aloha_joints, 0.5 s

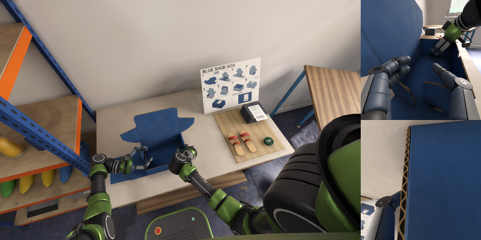R joints -28 -11 93 -53 -78 -39, 477 -149 39, 60 1 -80, -2 100 0, 4, tips 0 -13 142, 12 8 143, -12 7 145. L joints 9 7 62 65 -112 -29, 473 52 102, 33 -93 -18, -94 -31 -14, 42, tips 0 30 146, 12 -29 147, -12 -29 147. Torso joints 714. Base. Head -16 56. Camera 96 -20 928, 54 -15 -83, -28 -96 0
[0.153, 0.129, 1.075, 1.141, -1.952, -0.508, 0.33, 0.000, 0.030, 0.146, 0.012, -0.029, 0.147, -0.012, -0.029, 0.147, -0.492, -0.197, 1.630, -0.925, -1.369, -0.683, 0.03, 0.000, -0.013, 0.142, 0.012, 0.008, 0.143, -0.012, 0.007, 0.145, 0.714, 0.000, 0.000, 0.000, -0.281, 0.977]

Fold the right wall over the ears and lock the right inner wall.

[0.153, 0.135, 1.044, 1.142, -1.936, -0.544, 0.34, 0.000, 0.032, 0.145, 0.012, -0.029, 0.147, -0.012, -0.028, 0.147, -0.488, -0.182, 1.560, -0.924, -1.341, -0.650, 0.00, 0.000, -0.008, 0.140, 0.012, 0.011, 0.144, -0.012, -0.001, 0.142, 0.712, 0.000, 0.000, 0.000, -0.279, 0.978]
